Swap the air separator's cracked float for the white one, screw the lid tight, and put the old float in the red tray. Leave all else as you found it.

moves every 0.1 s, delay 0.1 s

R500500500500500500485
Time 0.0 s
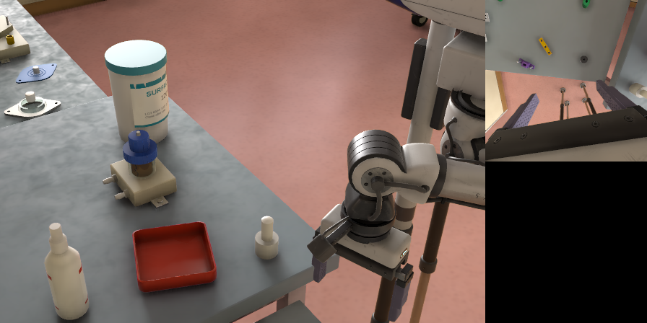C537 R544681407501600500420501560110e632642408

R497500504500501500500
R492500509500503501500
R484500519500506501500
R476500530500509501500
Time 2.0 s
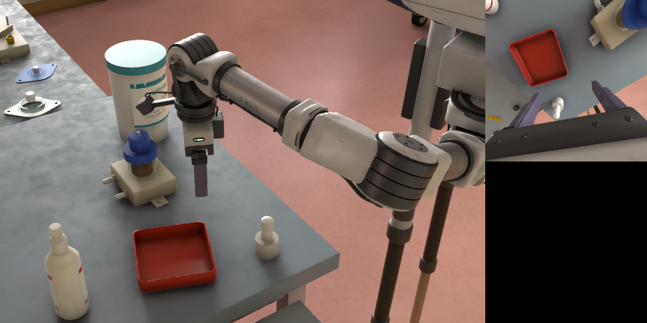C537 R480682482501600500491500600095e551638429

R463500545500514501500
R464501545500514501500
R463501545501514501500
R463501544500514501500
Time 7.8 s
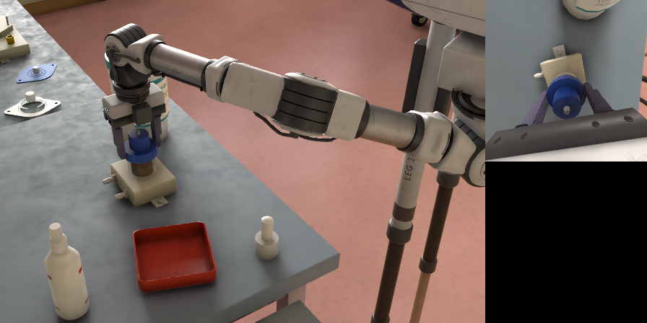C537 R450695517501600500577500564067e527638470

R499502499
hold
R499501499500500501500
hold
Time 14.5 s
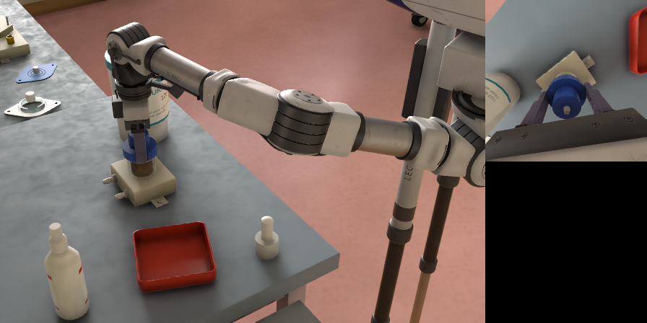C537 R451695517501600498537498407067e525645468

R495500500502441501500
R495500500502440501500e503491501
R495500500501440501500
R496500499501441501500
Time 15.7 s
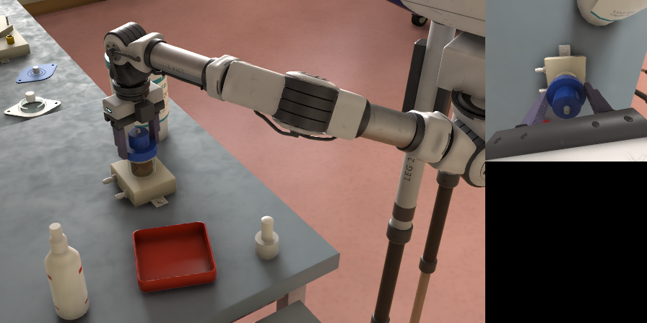C537 R450695517500600500572500569067e527638470

R500500500
hold
hold
hold
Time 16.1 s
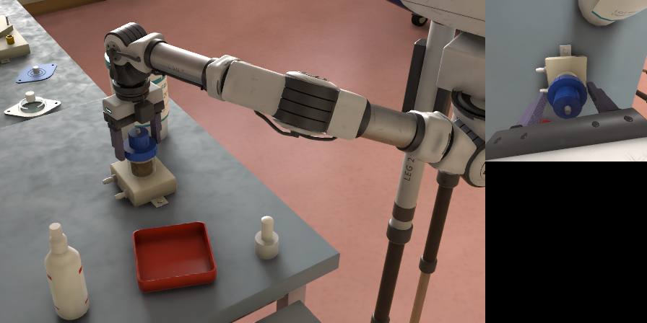C537 R450695517500600500572500569078e527638470

R500500500500515500500
R500500500500532500500
R500500500500546500500
R500500500500554501500
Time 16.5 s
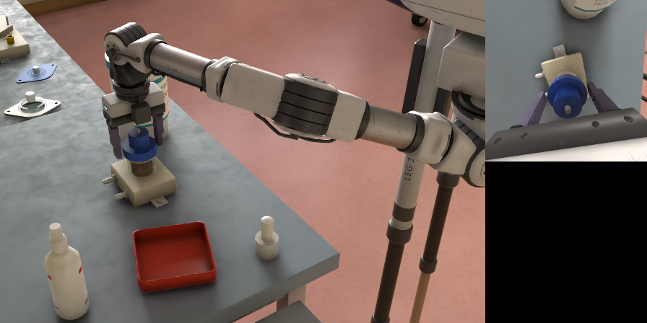C537 R450695517500600500593500537078e527640469

R500500500500558501500
R500500500500559501500
R500500500500559501500
R500500500499559501500
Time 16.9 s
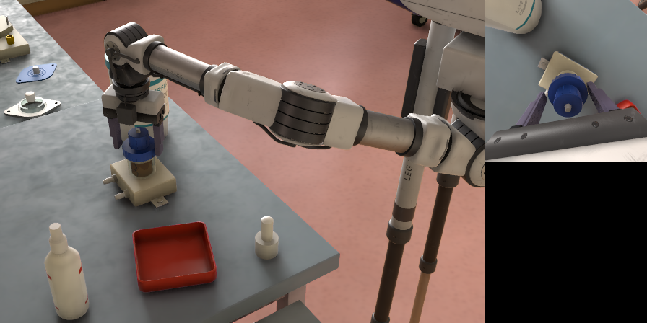C537 R450695517500600501594500466078e526642468

R500500500499558501500
R500500500500558500500
R500500500500559500500
R500500500500559501500
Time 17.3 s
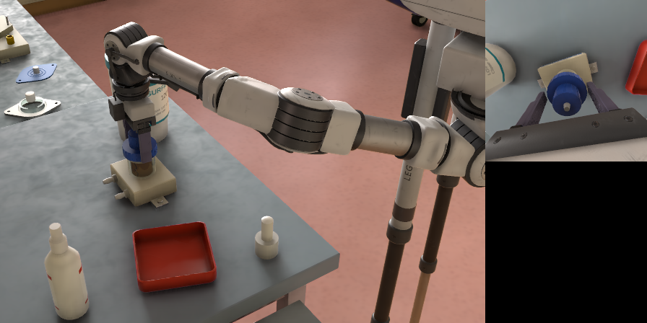C537 R450695517500600500538500408078e525645468

R500500500500559501500
R500500500500559501500
R500500500500559501500
R500500500500558501500
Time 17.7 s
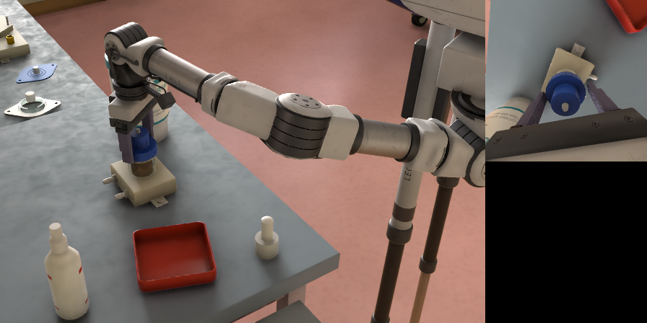C537 R450695517500600500457500410078e525647467

R500500500500558501500
R500500500500559500500
R500500500500559500500
R500500500499559501500
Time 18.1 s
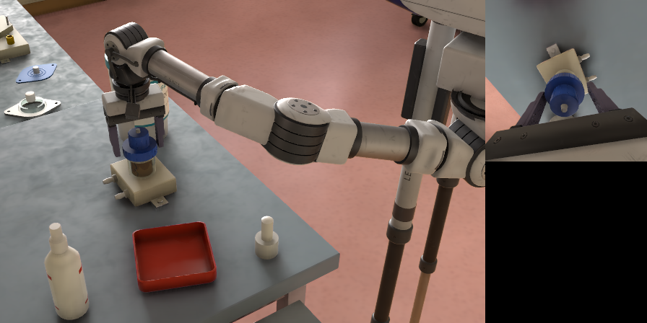C537 R450695517500600500402500481078e524650467

R500500500500559501500
R500500500500559501500
R500500499500559501500
R500500500500559501500
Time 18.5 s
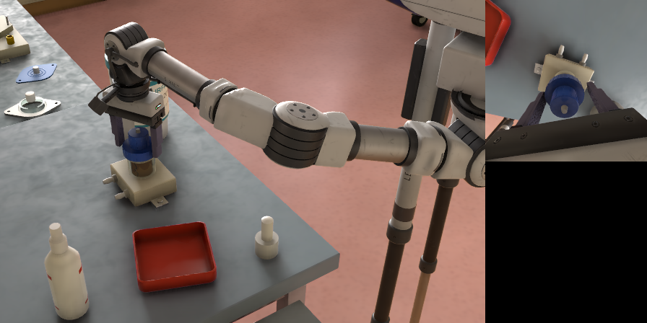C537 R450695517500600500421500561078e524651466

R500500500500558501500
R500500500499558501500
R500500500499559501500
R500500501500558500500
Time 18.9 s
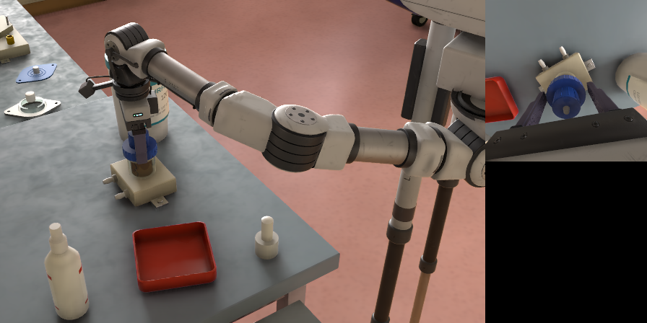C537 R450695517500600500481500598078e524652466

R500500500500551500500
R500500500500541501483
R500500500500525501500
R500500500500511500500
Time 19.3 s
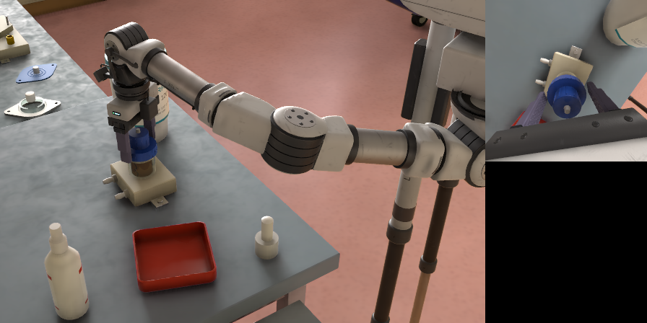C537 R450695517500600500548500588074e523654466

hold
hold
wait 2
R499500499500484500490
R499499499500467499500
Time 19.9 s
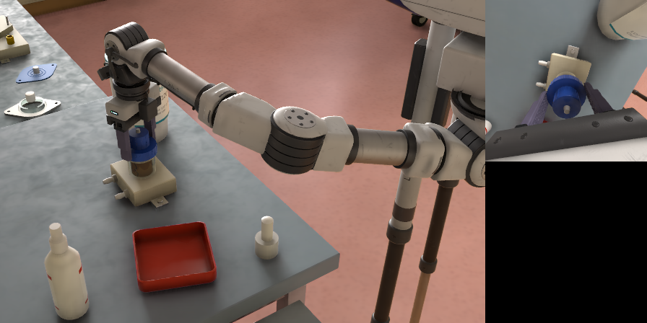C537 R450695517500600501550500586067e523654466

R500499499500453499500
R500499500500445499500
R500499500500441499500
R500499501500441499500
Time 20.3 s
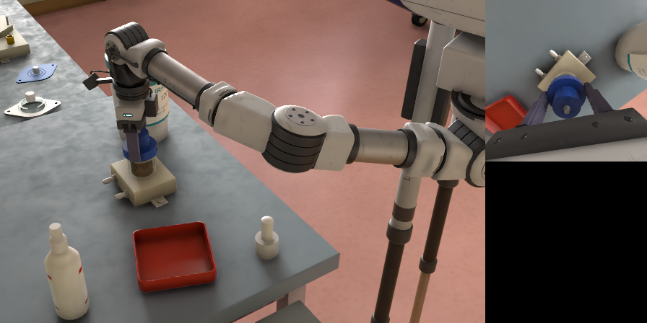C537 R450694517499600500482500598067e524652466

R500499501501441498500
R500499501501441498500
R499499502501441499500
R499500502501442499500
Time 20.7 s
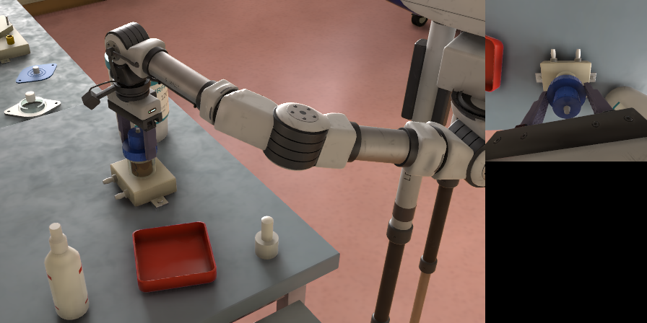C537 R450694516499600500415500553067e524651466

R499500503501442499500
R498500503501441498500
R498500503501441498500
R497500503502441498500
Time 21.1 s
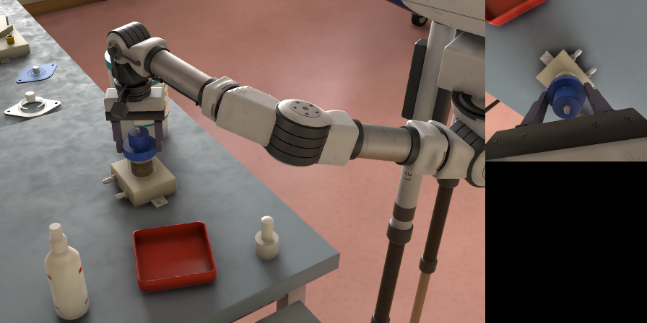C537 R451694516499600499401499483067e525649466

R496500503502441499500
R496500503502441499500
R495500503502440499500
R495500503503440499500
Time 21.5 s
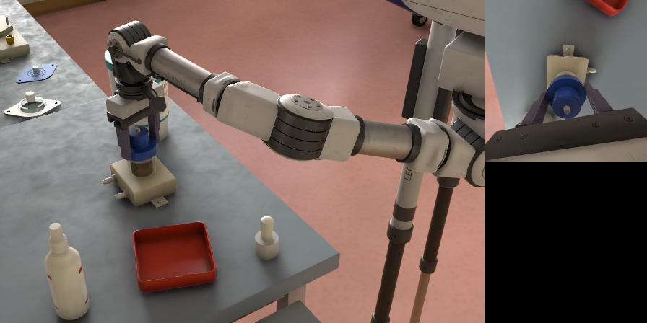C537 R451694516500600498455498411067e525647467

R495500502503441500500
R494500502503441501500
R494500501502441501500
R494500501502441501500
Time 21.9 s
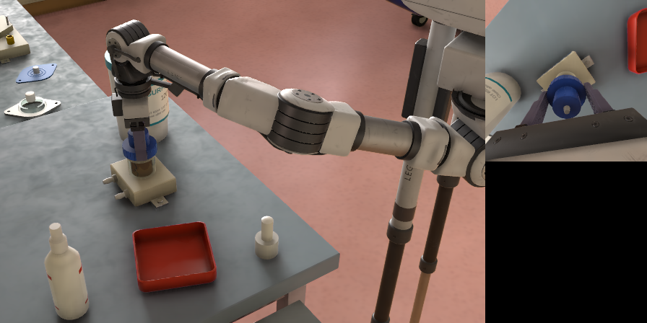C537 R451694517501600498537498407067e525645468

R495500500502441501500
R495500500501441501500
R495500499501441501500e503490501
R496500499501440501500
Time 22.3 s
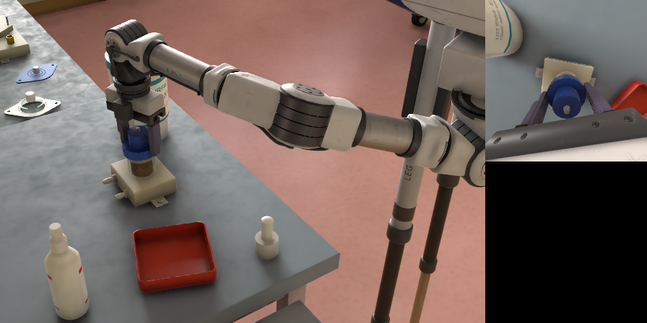C537 R451694517502600499589498455067e526643469

R496499499500440501500
R497498499500442501500
R497497499500449501500
R498497499500458500500
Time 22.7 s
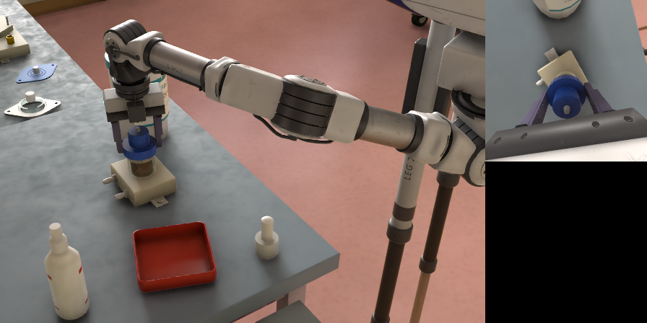C537 R450694517501600500590499544067e527639470

R498497499500475501500
R499497499500490501500
hold
hold
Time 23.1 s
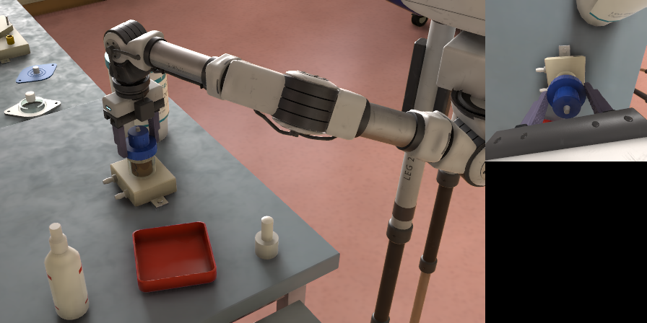C537 R450694517500600500572499569067e527638470

R499498499500500500511
R499499499
R499500499
R499501499500504501500
R500501500500521501500
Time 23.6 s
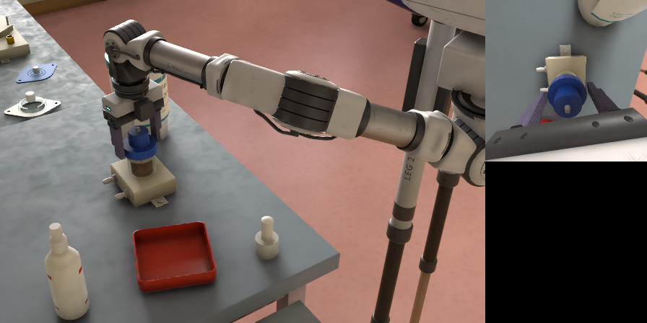C537 R450694517500600500573500568078e527638470

R500500501500540500500
R500500501500553500500
R500501500500557501500
R500501499500559501500
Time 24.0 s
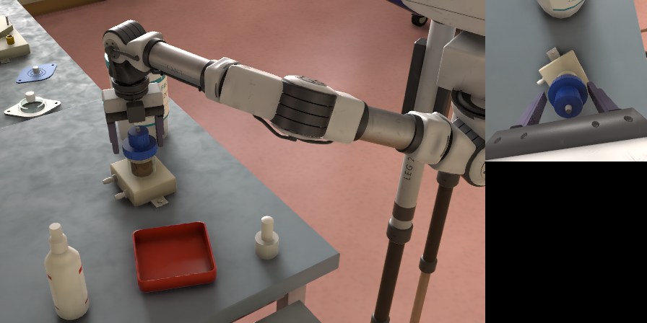C537 R450694517500600500598500519078e527640469

R500500500500559501500
R500500501500559501500
R500500500500559501500
R500500500500559501500
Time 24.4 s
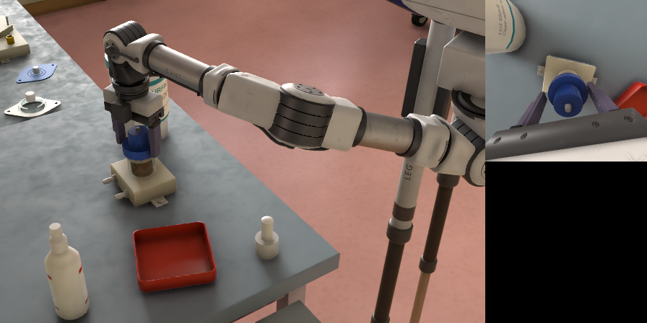C537 R450694517500600500580500440078e526643468

R500500500500558501500
R500500500499558501500
R500499500500559501500
R500500500500559501500
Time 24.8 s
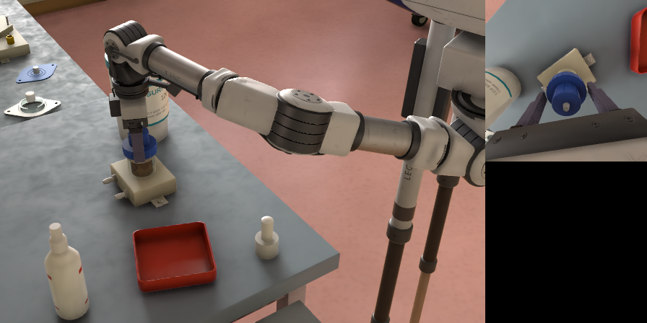C537 R450694517500600500498500400078e525646468

R500500499500559501500
R500500500500559501500
R500500500500559501500
R500500500499558501500
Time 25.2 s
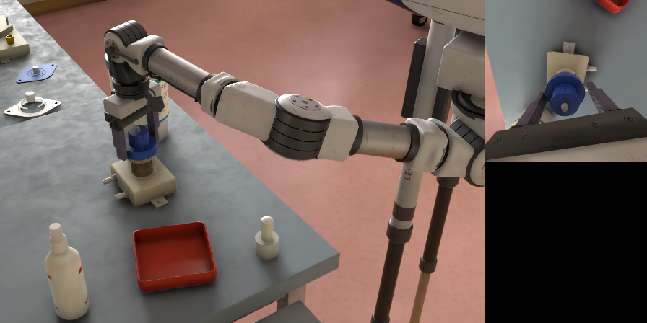C537 R450694517500600500432500427078e525648467

R500500500499558500500
R500500500500559500500
R500500500500559500500
R500500500500556501500
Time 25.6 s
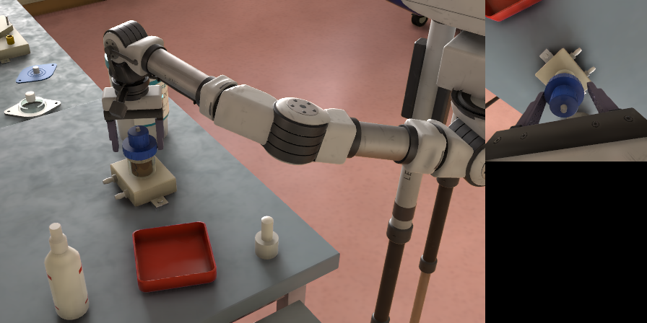C537 R450694517500600500401500512078e524650467

R500500500500551501483
R500500500500533500500
R500500500500514500500
hold
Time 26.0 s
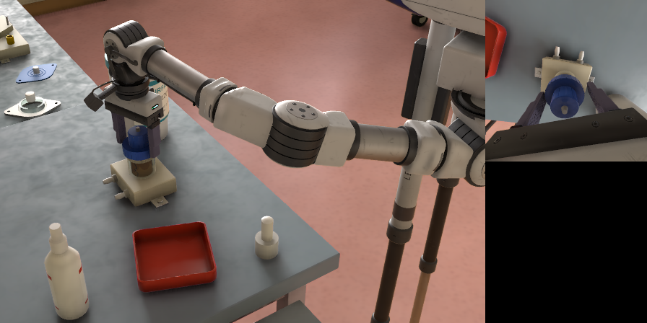C537 R450694517500600500418500557073e524651467

hold
hold
R499500502501500501492
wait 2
R498500502501491501500
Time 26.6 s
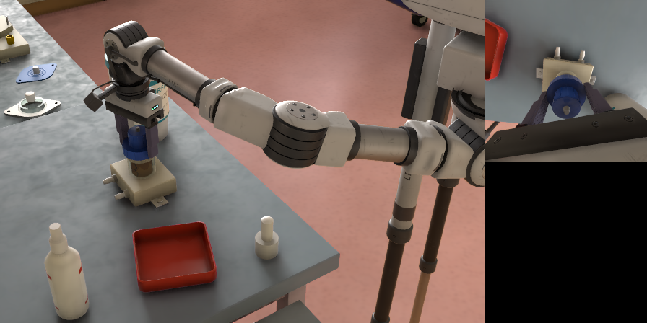C537 R450694516501600500418501558066e524651467

R498500502501479501500
R498500502501462500500
R498500503500449500500
R498500503500442500500
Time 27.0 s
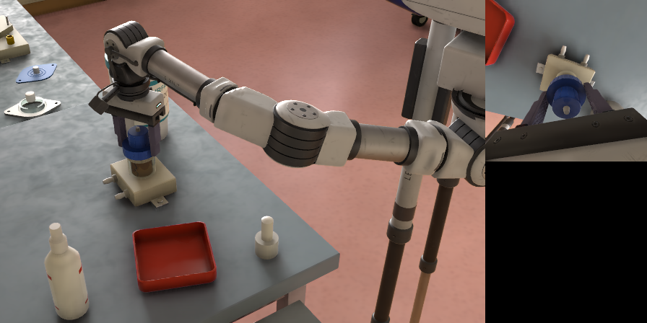C537 R450694516501600500406501534066e524650467

R498500503500440500500
R497500503501440500500
R497500503501440499500
R496500503501440500500
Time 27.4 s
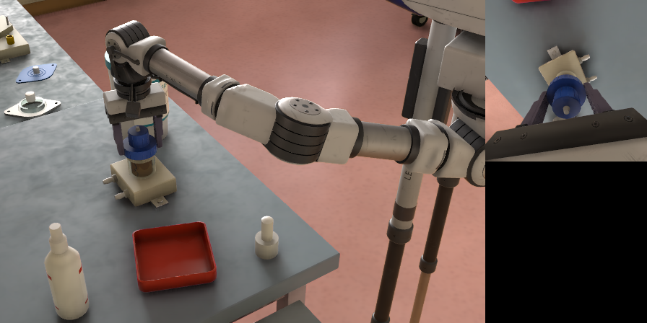C537 R451694516500600500416500445066e525648466

R496500503501440499500
R496500502501440500500
R495500502501440500500
R495500502501440500500
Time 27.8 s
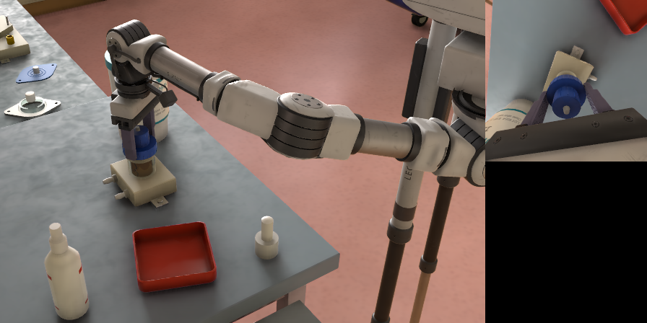C537 R451693517500600499484499401066e525646467

R495500501501440500500
R495500501501439500500
R495500501501439500500
R495500500501440500500
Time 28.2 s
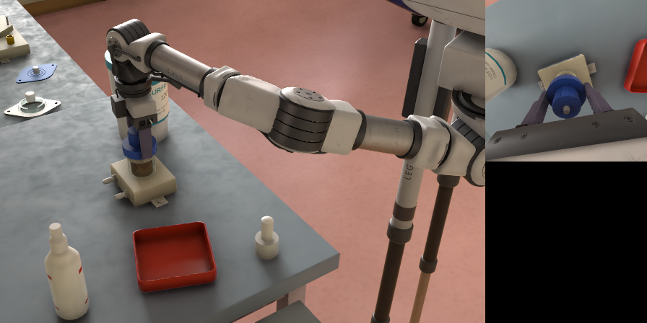C537 R451693517500600499563499422066e526644468

R495500500501440500500
R496500500501440500500
R496500499501440500500e503491504
R497499499501440500500
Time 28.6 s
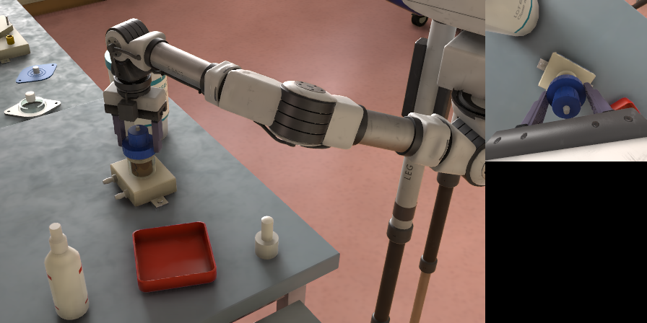C537 R451693517500600499599500484066e526642469

R497499499501442500500
R498498499501454500500
R498497499500468500500
R499498499500483500500
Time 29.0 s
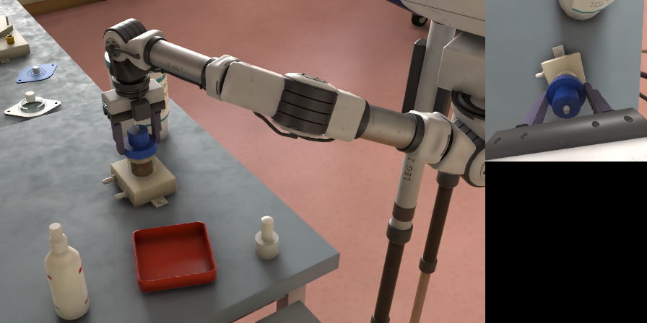C537 R450693517500600500583500556066e527639470

R499499500500493500500
hold
hold
R502494500
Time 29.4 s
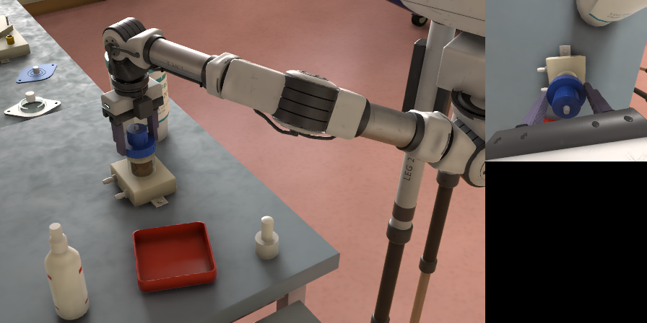C537 R450692517500600500573500568066e527638470

R503487500
R502477499500502500500
R503471498500505500500
R513472495500508500500
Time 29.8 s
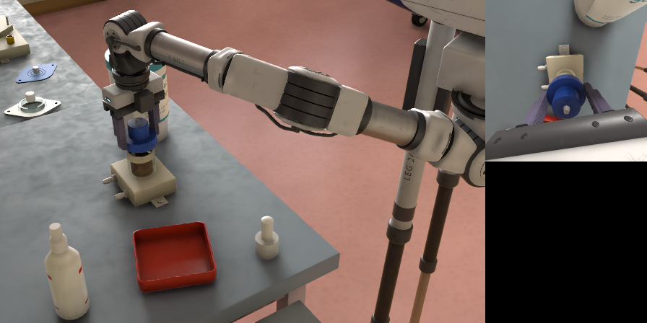C537 R450687517500600500574500568066e528636471

R525480490500510500500e514486474
R537491483500512500500e516495455
R544499479500513500500e518501447
R546511479500513500500e518509446
